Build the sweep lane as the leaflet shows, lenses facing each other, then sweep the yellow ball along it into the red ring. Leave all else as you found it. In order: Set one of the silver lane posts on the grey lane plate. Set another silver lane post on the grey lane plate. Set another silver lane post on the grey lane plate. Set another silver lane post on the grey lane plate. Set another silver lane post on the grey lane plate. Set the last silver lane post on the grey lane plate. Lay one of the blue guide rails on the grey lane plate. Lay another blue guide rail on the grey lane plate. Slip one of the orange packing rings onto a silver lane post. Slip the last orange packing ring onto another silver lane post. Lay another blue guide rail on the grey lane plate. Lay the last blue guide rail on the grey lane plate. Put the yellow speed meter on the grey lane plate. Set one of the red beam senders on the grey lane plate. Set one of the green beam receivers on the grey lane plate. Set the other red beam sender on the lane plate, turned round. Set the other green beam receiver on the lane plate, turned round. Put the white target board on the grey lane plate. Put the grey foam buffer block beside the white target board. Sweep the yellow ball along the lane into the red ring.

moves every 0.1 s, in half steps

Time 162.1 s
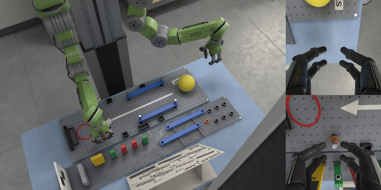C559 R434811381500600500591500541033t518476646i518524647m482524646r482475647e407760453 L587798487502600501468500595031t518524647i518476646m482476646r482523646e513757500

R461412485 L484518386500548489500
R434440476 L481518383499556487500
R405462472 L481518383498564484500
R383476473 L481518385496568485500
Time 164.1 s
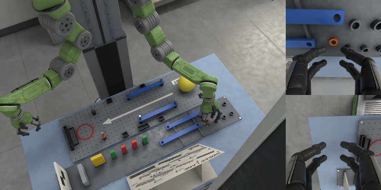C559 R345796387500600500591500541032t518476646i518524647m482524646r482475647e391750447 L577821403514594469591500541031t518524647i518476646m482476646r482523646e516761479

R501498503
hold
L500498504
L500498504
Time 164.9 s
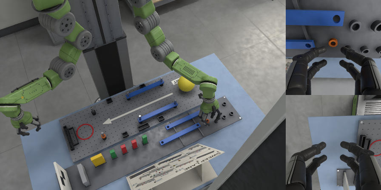C559 R345796388500600500591500541032t518476646i518524647m482524646r482475647e391750447 L577823403514594469591500541031t518524647i518476646m482476646r482523646e516761479

L497534503
L499530502
L499518502
hold
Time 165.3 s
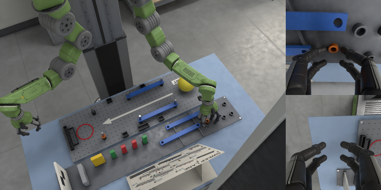C559 R345796388500600500591500541032t518476646i518524647m482524646r482475647e391750447 L577828403514594468591500541031t518524646i518477646m482476646r482523646e516762479

hold
Lt500498500i500501500m500502500r500498500
Lt500495500i500504500m500504500r500496500
hold
Lt500495500m500504500r500496500
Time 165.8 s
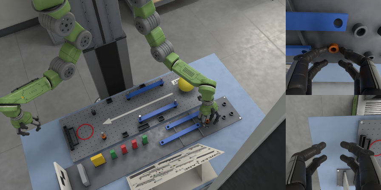C559 R345796388500600500591500541032t518476646i518524647m482524646r482475647e391750447 L577828403514594469591500541024t518520646i518480646m482480646r482520646e516762479

Lt500495500i500504500m500504500r500496500
Lt500495500m500504500
Lt500495500i500504501m500504501r500496501
Lt500501500i500499501m500504501r500496501
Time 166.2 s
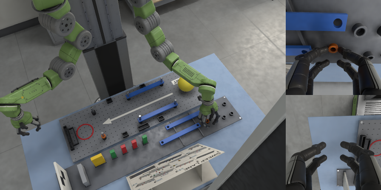C559 R345796388500600500591500541032t518476646i518524647m482524646r482475647e391750447 L577827403515594469591500541020t518517647i518481647m482484647r482516647e516762479

Li500499500m500505500r500496500
Lm500506500r500494500
Lm500506500r500494500
Lm500506500r500495500
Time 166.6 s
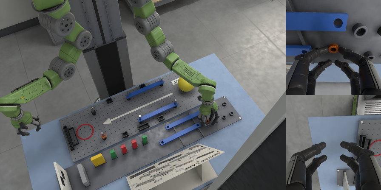C559 R345796388500600500591500541032t518476646i518524647m482524646r482475647e391750447 L577828403514594469591500541021t518518647i518481646m482490647r482510647e516762479

Lm500506500r500494500
Lt500497499i500504499m500505498r500495498
Lt500490496i500514495m500513493r500487493
Lt500483493i500523491m500521487r500478487
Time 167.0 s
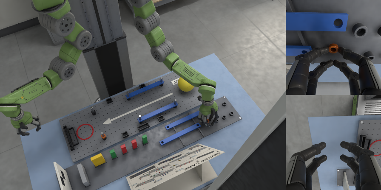C559 R345796388500600500591500541032t518476646i518524647m482524646r482475647e391750447 L577828403514594469591500541018t518517646i518482646m482495646r482506646e516762479

Lt500482492i500525489m500523486r500477486
hold
hold
L497482503
L488462503500504500500
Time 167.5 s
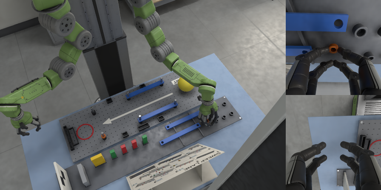C559 R345796388500600500591500541032t518476646i518524647m482524646r482475647e391750447 L577827403514594469591500541017t518516646i518483645m482495645r482505645e515762479

L462448501500512500500t500485494i500522491m500520489r500480489
L431448503502518501500t501483493i500524489m500522487r500477487
L403454503500526500500
L385464502500534500500t500483493
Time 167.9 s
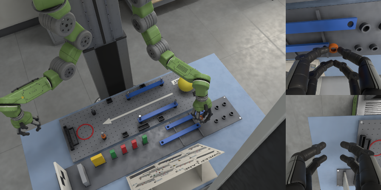C559 R345796388500600500591500541032t518476646i518524647m482524646r482475647e391750447 L564816403511594467595499530017t519516646i518483645m482495645r482505645e509763484

L377474503501542503500
L377478503501546503500
L378482506499550502500
L377486507499554502500
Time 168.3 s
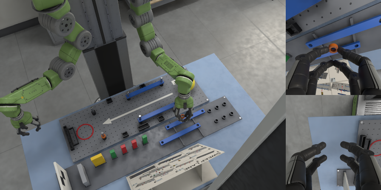C559 R345796388500600500591500541032t518476646i518524647m482524646r482475647e391750447 L537811404500594466600499498017t518516646i518483645m482495645r482505645e500765491

L376488509501558503500
L376486509501562503500
L375486511499564502500
L376486514499564502500
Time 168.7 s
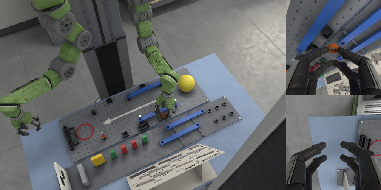C559 R345796388500600500591500541032t518476646i518524647m482524646r482475647e391750447 L510808405485594469589499455017t518516646i518483645m482495645r482505645e496764496

L377486516501566503500
L376484518499566502500
L377486521499566502500
L377486523501566503500
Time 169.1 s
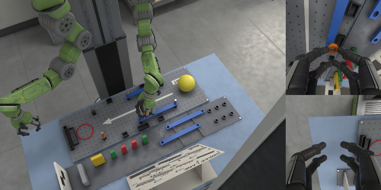C559 R345796387500600500591500541032t518476646i518524647m482524646r482475647e391750447 L484805409473594480559499419017t518516646i518483645m482495645r482505645e494764496

L376486524501564503500
L377486527501562503500
L376486529501560503500
L378484530499556502500
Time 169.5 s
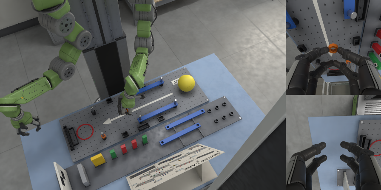C559 R345796387500600500591500541032t518476646i518524647m482524646r482475647e391750447 L461803413468594492523500403017t518516646i518483645m482495645r482505645e491762491

L377484532499552502500
L377486532501548503500
L378488534501544503500
L382492536499538502500
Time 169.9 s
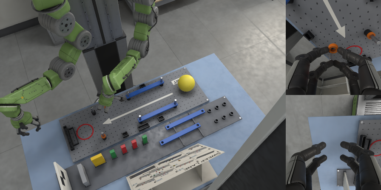C559 R345796387500600500591500541032t518476646i518524647m482524646r482475647e391750447 L431800420467594506482500402017t518516646i518483645m482495645r482505645e484760484

L393504534499530502500
L409516528501522503500
L442526518501512503500
L476532509499506502500
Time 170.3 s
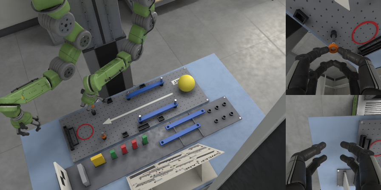C559 R345796387500600500591500541032t518476646i518524647m482524646r482475647e391750447 L412803425469594512466501406017t518516646i518483645m482495645r482505645e476758479

L496524505
Lt500486494i500521492m500519489r500481490
Lt500491497i500513496m500512495r500488495
Lt500493498i500510497m500509496r500491496
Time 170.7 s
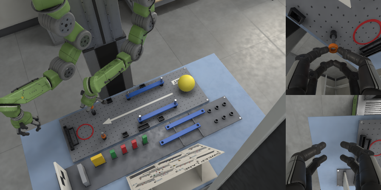C559 R345796387500600500591500541032t518476646i518524647m482524646r482475647e391750447 L411806426468594512465500406017t518516646i518482646m482495645r482506645e476759480

hold
L499500502i500511496
L498502504
L500502504
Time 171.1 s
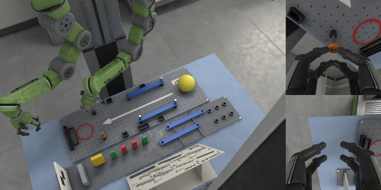C559 R345796387500600500591500541032t518476646i518524647m482524646r482475647e391750447 L411807426468594512465500406018t518516647i518482646m482495646r482506646e476759480

L501504503
L501506503
L501506503
L501508503
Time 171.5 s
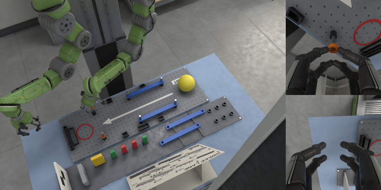C559 R345796387500600500591500541032t518476646i518524647m482524646r482475647e391750447 L411808426468594512465500406018t518516647i518482646m482495646r482506646e476760480

L501510503
hold
hold
hold
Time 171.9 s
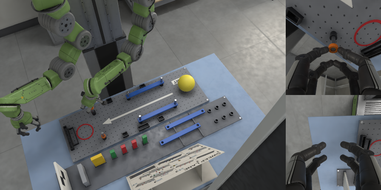C559 R345796387500600500591500541032t518476646i518524647m482524646r482475647e391750447 L411809426468594512465500406018t518516647i518482646m482495646r482506646e476760480

L501514503
L501528503
L501532503
L501532503
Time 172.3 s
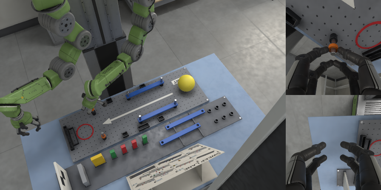C559 R345796387500600500591500541032t518476646i518524647m482524646r482475647e391750447 L411814426468594512465500406018t518516647i518482646m482495646r482506646e477761480

L502532501
L501528503
L501518503
hold
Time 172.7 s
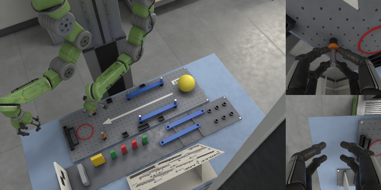C559 R345796387500600500591500541032t518476646i518524647m482524646r482475647e391750447 L411820426468594512465500406018t518516647i518482646m482495646r482506646e477762481

hold
Lt500493497i500509497m500508496r500492496
Lt500498499i500503499m500503499r500497499
Lt500501500i500499500m500499500r500501500
Lt500501500i500499500m500499500r500501500
Lt500502500i500498500m500498500r500502500
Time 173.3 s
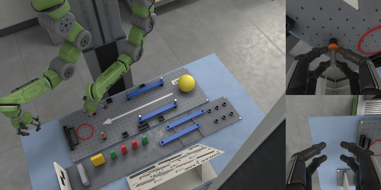C559 R345796387500600500591500541032t518476646i518524647m482524646r482475647e391750447 L411820426468594512465500406022t518518647i518480646m482493646r482508646e477762481

Lt500502500i500498500m500498500r500502500
Lt500506500i500494500m500493500r500507500
Lt500507500i500492500m500485500r500515500
Lt500504500i500495500m500486500
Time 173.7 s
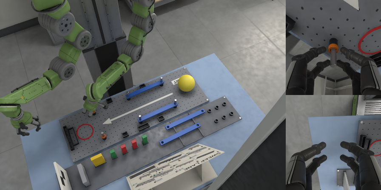C559 R345796387500600500591500541032t518476646i518524647m482524646r482475647e391750447 L411820426468594512465500406032t518523647i518475646m482486646r482514646e477762481

Li500499500
Lt500499500i500502500m500495500
Li500503500
hold
hold
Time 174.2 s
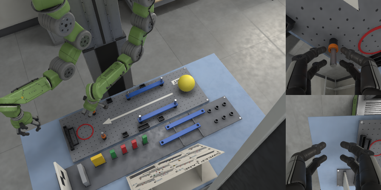C559 R345796387500600500591500541032t518476646i518524647m482524646r482475647e391750447 L411820426468594512465500406032t518524647i518476646m482476646r482523646e477762481

L504476502
L511454500500498500500
L534448491499496497500
L562454483499494497500
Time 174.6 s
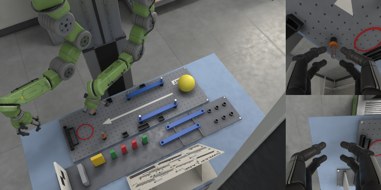C559 R345796387500600500591500541032t518476646i518524647m482524646r482475647e391750447 L414813425469594511466500406032t518524647i518476646m482476646r482523646e478761481

L589464476500490496500
L609474471499486493500
L616482470499484493500
L618488471500482491500
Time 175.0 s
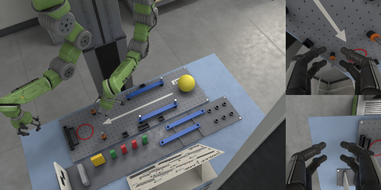C559 R345796387500600500591500541032t518476646i518524647m482524646r482475647e391750447 L439806418471595507477500403032t518524647i518476646m482476646r482523646e485761484

L619492473498480488500
L620496476498478488500
L621498477498476488500
L623496479499476487500
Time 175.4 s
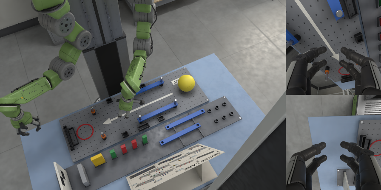C559 R345796388500600500591500541032t518476646i518524647m482524646r482475647e391750447 L464805413477597501494500400032t518524647i518476646m482476646r482523646e490760486

L623498484499476487500
L622498486499476487500
L624498491502474486500
Re500502500 L623496493502474486500e517484490
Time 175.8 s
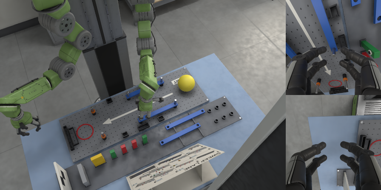C559 R345796387500600500591500541032t518476646i518524647m482524646r482475647e391750447 L491805410486599498512500401032t518524647i518476646m482476646r482523646e494759486

L624498495501476487500
Re502492501 L623500497501478487500e511496494
L624506500503478488500
L626510502503480488500
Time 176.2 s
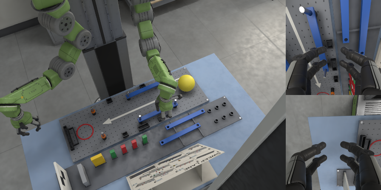C559 R345796388500600500591500541032t518476646i518524647m482524646r482475647e391749447 L517805409493600498528500404032t518524647i518476646m482476646r482523646e499757483

L625516504502482490500
L619524506502482490500
L611538507501486492500
L593550508502490495500
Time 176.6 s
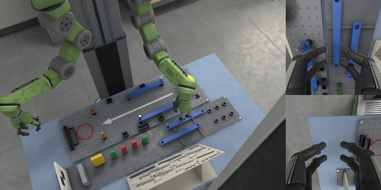C559 R345796387500600500591500541032t518476646i518524647m482524646r482475647e391749447 L541812410498600500539501408032t518524647i518476646m482476646r482523646e506757479

L559554506502494495500
L525550502500496496500
L507530503
L501510503
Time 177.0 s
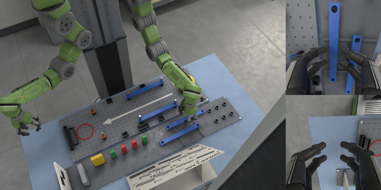C559 R345796387500600500591500541032t518476646i518524647m482524646r482475647e391749447 L546820410500600500541501409032t518524647i518476646m482476646r482523646e508758477

hold
hold
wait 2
L502500501
hold
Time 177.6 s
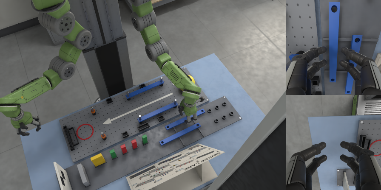C559 R345796387500600500591500541032t518476646i518524647m482524646r482475647e391749447 L546821410500600500541500409032t518524647i518476646m482476646r482523646e508758477

hold
hold
L501516503
L501530503
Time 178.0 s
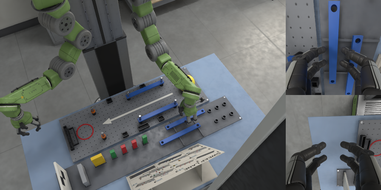C559 R345796388500600500591500541032t518476646i518524647m482524646r482475647e391749447 L546823410500600500541500409032t518524647i518476646m482476646r482523646e508758477

L501534503
L501532503
L501518503
hold
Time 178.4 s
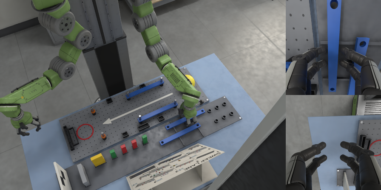C559 R345796387500600500591500541032t518476646i518524647m482524646r482475647e391749447 L547828410500600500541500409032t518524647i518476646m482476646r482523646e508759477

hold
L499500502t500497500i500502500m500502500r500498500
Lt500495500i500507500m500508500r500493500
Lt500495500i500509500m500510500r500491500
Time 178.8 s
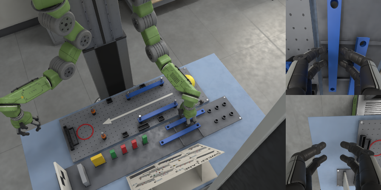C559 R345796388500600500591500541032t518476646i518524647m482524646r482475647e391749447 L547828410500600500541500409024t518520647i518480646m482480646r482520646e508759477

Lt500495500i500504500m500504500r500496500
Lt500495500i500499500m500499500r500501500
Lt500491496i500513495m500514494r500486494
Lt500482491i500528487m500529486r500472487
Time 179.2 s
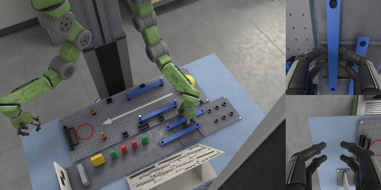C559 R345796388500600500591500541032t518476646i518524647m482524646r482475647e391749447 L547828410500600500541500409019t518517646i518482646m482482646r482517646e508759477

Lt500476487i500538479m500537479r500464480
Lm500537480
Lt500476488
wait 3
L497478503
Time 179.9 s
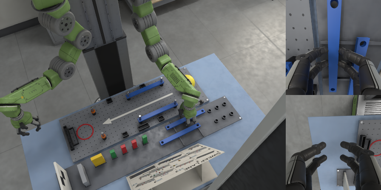C559 R345796388500600500591500541032t518476646i518524647m482524646r482475647e391749447 L547828410500600500541500409017t518517646i518483646m482483646r482517645e508759477

L490460502
L462450497
L432452492
L403454488
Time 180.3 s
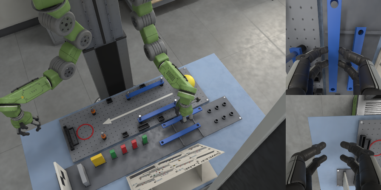C559 R345796388500600500591500541032t518476646i518524647m482524646r482475647e391749447 L539819409500600500541500409017t518517646i518483646m482484646r482517645e505759479

L384460486
L376466485
L374470484
L374472484
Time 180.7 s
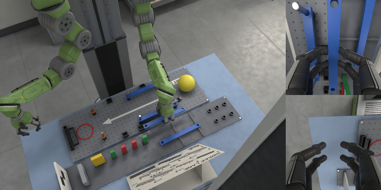C559 R345796388500600500591500541032t518476646i518524647m482524646r482475647e391749447 L513812405501600500541500409017t518517646i518483646m482484646r482517645e498759480

L376472485
L376472485
L373472486
L373476486
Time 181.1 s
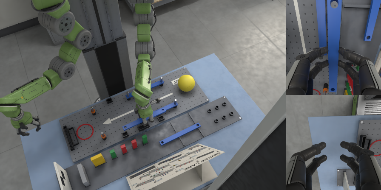C559 R345796387500600500591500541032t518476646i518524647m482524646r482475647e391749447 L487806402501600500541500409017t518517646i518483646m482484646r482517645e491757477

L373480486
L386490487
L404504489
L440520493
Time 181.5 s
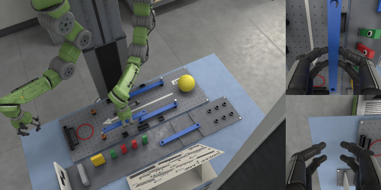C559 R345796387500600500591500541032t518476646i518524647m482524646r482475647e391749447 L462804398501600501541500409017t518517646i518483646m482484646r482517645e484755471

L474530500
L495522502
hold
hold
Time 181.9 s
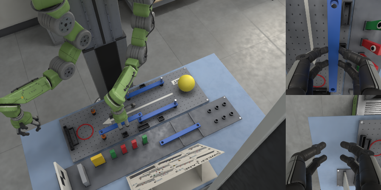C559 R345796387500600500591500541032t518476646i518524647m482524646r482475647e391749447 L459809398500600501541500409017t518517646i518483646m482484646r482517645e482756470

hold
L499500502
L499504502
L500506504
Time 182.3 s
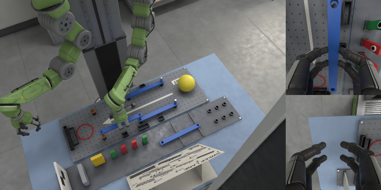C559 R345796387500600500591500541032t518476646i518524647m482524646r482475647e391749447 L459809398500600500541500409017t518517646i518483646m482484646r482517645e482756470

L500506504
L500506504
L501504503
L501506503
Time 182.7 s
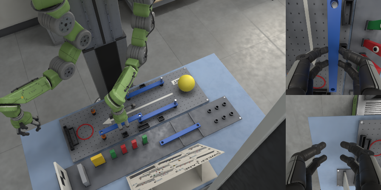C559 R345796387500600500591500541032t518476646i518524647m482524646r482475647e391749447 L459810398500600500541500409017t518517646i518483646m482484646r482517645e482757471

L502508501
L501508503
L501504503
hold
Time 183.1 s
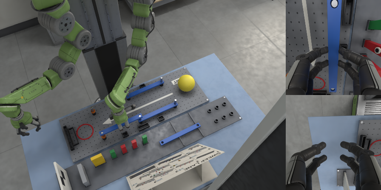C559 R345796387500600500591500541032t518476646i518524647m482524646r482475647e391749447 L459812398500600500541500409017t518517646i518483646m482484646r482517645e483757471

hold
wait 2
L501510503
L501520503
L501524503
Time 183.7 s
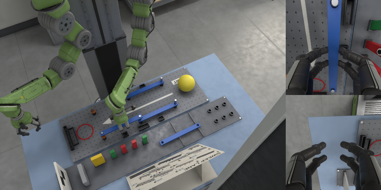C559 R345796387500600500591500541032t518476646i518524647m482524646r482475647e391749447 L459815398500600501541501409017t518517646i518483646m482484646r482517645e483758471

L501524503
L501524503
L501520503
L501512503
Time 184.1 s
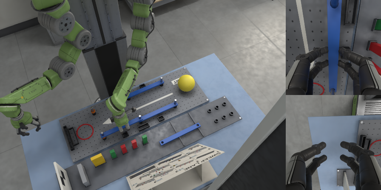C559 R345796387500600500591500541032t518476646i518524647m482524646r482475647e391749447 L459820398500600501541501409017t518517646i518483646m482484646r482517645e483759471

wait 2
Lt500481491i500529485m500528486r500473487
Lt500493498i500510497m500510497r500490497
Lt500501500i500499500m500499500r500500501
Lt500501500i500499500m500499500r500501500
Lt500502500i500499500m500499500r500501500
Lt500502500i500499500m500499500r500502500
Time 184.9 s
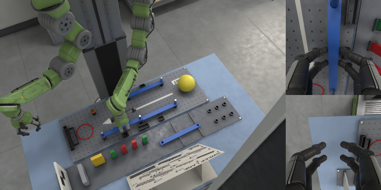C559 R345796388500600500591500541032t518476646i518524647m482524646r482475647e391749447 L459820398500600500541500409022t518519646i518481646m482481646r482519646e483759471

Lt500503500i500497500m500497500r500503500
hold
Lm500497500
Lt500501500i500498500r500502500
